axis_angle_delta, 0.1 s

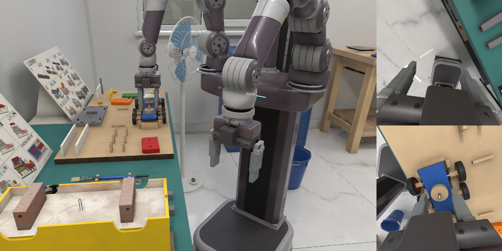R 284 -341 103, 0 0 -100, 60 -80 0, 50. L 524 184 124, 0 0 -100, 0 -100 0, 94. Base. Camera 1049 458 483, -72 -57 -40, -62 79 1

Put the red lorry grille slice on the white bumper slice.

right position: 0.6 0.7 3.9; rotation: -0.06 -0.07 1.00 0.8
left position: 0.0 0.0 0.0; rotation: -0.52 -0.86 -0.01 0.1
base: 0.0 0.0 0.0
